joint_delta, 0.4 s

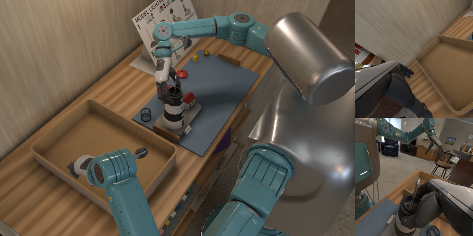R joints 100 15 -91 60 135 -84 -43, 482 -21 179, -48 -5 -88, -10 100 0, 53, tips 15 11 124, 22 79 126, 4 79 125. L joints 11 82 24 121 78 -83 28, 443 422 247, 0 0 -100, -100 0 0, 96, tips 15 12 123, 21 -106 124, 4 -106 125. Torso joints 252. Base. Camera 85 647 975, 32 -56 -77, -84 -53 4

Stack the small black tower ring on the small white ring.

R497500500498498501497485t502517498i498489498m500494499 L500501499500500501500500 B500500500
